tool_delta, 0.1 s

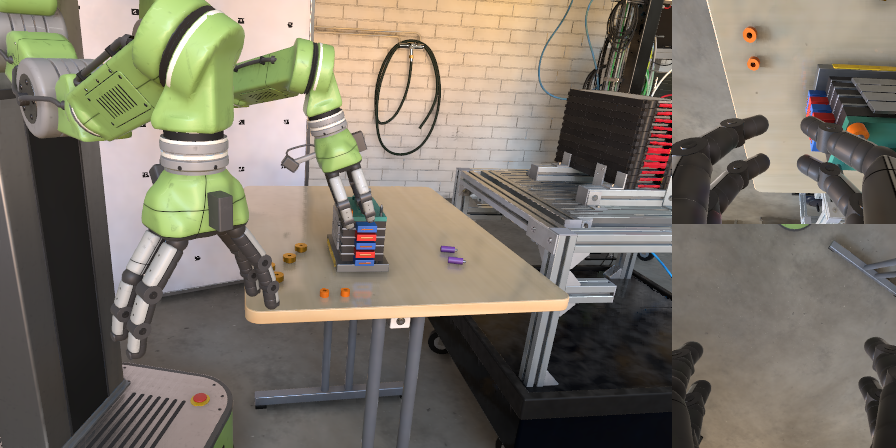R -123 259 450, 0 100 0, 74 0 68, 126, tips 18 -74 147, 18 74 147, -18 74 147, -18 -74 147. L 50 269 816, 35 94 5, -15 1 99, 25, tips 18 21 146, 18 -21 146, -18 -20 147, -18 20 146. Base. Camera 1099, 2 33 94, 100 -5 0

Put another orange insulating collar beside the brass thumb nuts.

R500500500500500500500 L483555471499501501501i500500500m500499500r500501500 B500500500
